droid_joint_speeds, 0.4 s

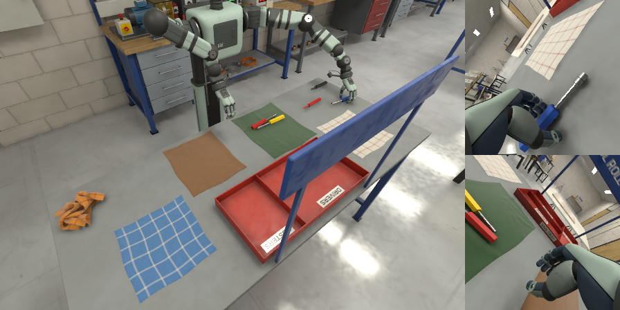R joints 130 41 38 134 49 31 -9, 441 -207 121, 0 -1 -100, 100 -2 0, 28, tips 13 19 104, 18 60 105, 3 60 105, -11 60 102. L joints 90 52 46 49 13 -22 -74, 604 489 12, 0 0 -100, -99 14 0, 44, tips 13 -11 104, 18 -68 105, 4 -68 105, -11 -68 102. Torso joints 783. Base. Camera 1177 -713 770, -57 40 -72, 59 81 -1

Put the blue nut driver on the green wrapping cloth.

[0.00, 0.00, 0.00, 0.00, 0.00, 0.00, 0.00, 0.65, 0.000, 0.000, 0.000, 0.000, 0.000, 0.000, 0.000, 0.000, 0.000, 0.000, 0.000, 0.000, 0.01, 0.01, -0.01, 0.02, 0.01, 0.01, 0.00, 0.57, 0.000, -0.012, 0.000, 0.000, 0.014, 0.000, 0.000, 0.013, 0.000, 0.000, 0.013, 0.000, 0.000, 0.000, 0.000, 0.000]
